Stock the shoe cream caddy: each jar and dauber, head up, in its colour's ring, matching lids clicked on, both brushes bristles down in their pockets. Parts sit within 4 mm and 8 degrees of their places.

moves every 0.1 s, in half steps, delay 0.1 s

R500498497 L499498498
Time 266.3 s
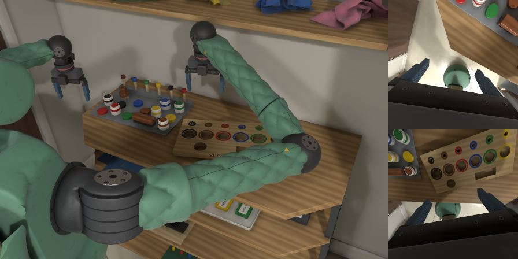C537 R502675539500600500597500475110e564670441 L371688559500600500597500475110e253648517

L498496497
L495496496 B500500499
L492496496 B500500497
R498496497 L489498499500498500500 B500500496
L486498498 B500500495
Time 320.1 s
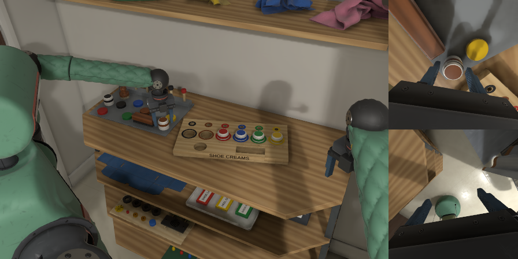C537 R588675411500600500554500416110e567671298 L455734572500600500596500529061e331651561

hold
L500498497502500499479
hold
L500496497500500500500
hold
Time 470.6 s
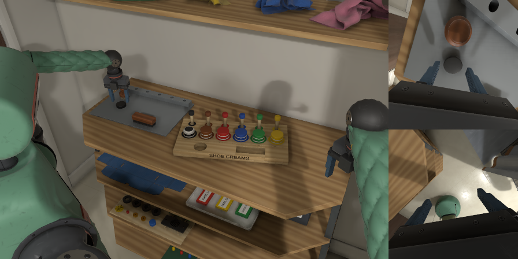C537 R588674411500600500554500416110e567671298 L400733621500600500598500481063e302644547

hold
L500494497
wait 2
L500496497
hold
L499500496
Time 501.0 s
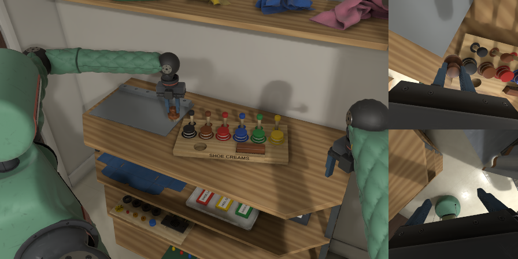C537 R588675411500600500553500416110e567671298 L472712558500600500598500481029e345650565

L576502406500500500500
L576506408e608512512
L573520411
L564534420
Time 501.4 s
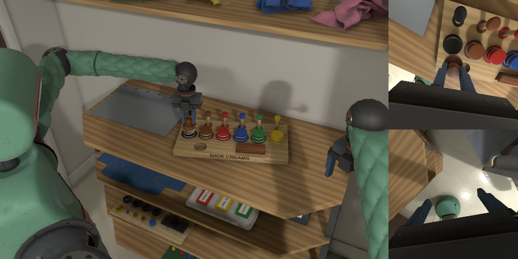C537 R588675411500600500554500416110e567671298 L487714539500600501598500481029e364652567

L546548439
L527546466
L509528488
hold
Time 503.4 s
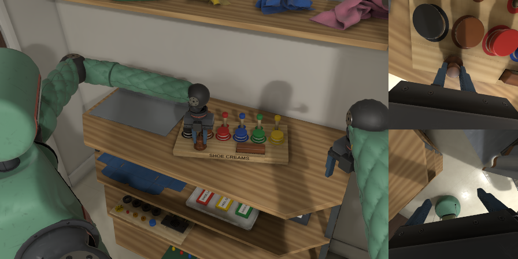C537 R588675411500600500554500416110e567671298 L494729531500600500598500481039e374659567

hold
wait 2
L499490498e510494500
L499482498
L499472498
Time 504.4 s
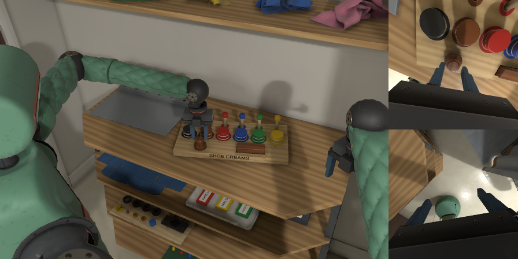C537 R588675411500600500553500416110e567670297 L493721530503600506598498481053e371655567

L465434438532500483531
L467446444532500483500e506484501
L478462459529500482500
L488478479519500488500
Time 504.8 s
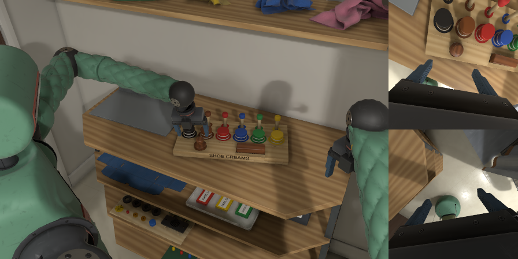C537 R588674411500600500553500415110e567670297 L487709519516595528597490480095e370651567

hold
hold
hold
hold
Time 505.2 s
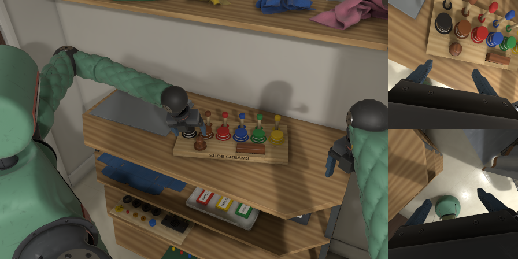C537 R588675411500600500554500416110e567670298 L486707517519592533597487479095e370651567

hold
L499498498
L499500498
hold
hold
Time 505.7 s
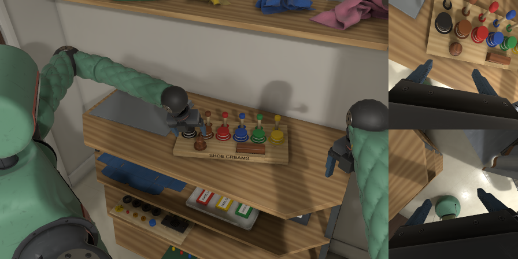C537 R588675411500600500553500416110e567670298 L486708517519592533597487479095e370651567

hold
hold
hold
hold
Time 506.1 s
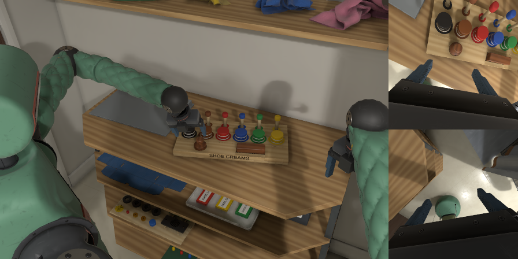C537 R588675411500600500553500416110e567670298 L486708517519592533597487479095e370651567

hold
hold
hold
hold
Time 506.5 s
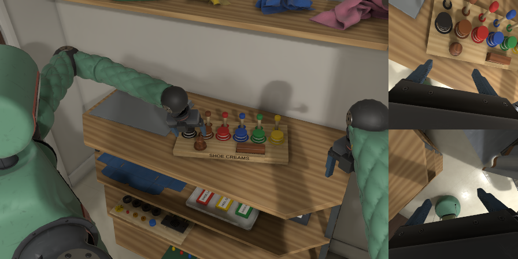C537 R588675411500600500553500416110e567670298 L486708517519592533597487479095e370651567

done
